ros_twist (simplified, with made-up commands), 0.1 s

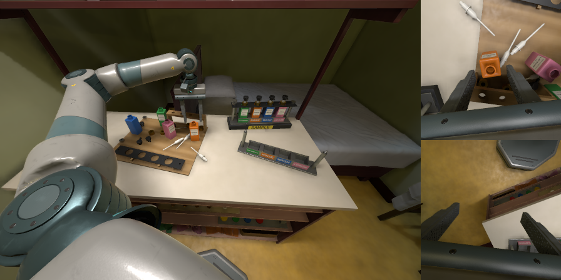R 439 -283 258, 0 0 -100, 0 100 0, 128. L 548 438 144, 0 0 -100, -62 79 0, 64. Base. Head 34 44. Camera 123 46 553, 59 40 -70, 56 -83 0

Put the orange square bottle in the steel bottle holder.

right_twist: {linear: {x: 0.000, y: 0.000, z: 0.000}, angular: {x: 0.00, y: 0.00, z: 0.00}}
right_gripper: {position: 0.128}
left_twist: {linear: {x: -0.003, y: -0.004, z: -0.066}, angular: {x: 0.00, y: 0.00, z: 0.00}}
left_gripper: {position: 0.064}
cmd_vel: {linear: {x: 0.000, y: 0.000}, angular: {z: 0.00}}
head: {pan: 0.00, tilt: 0.00}
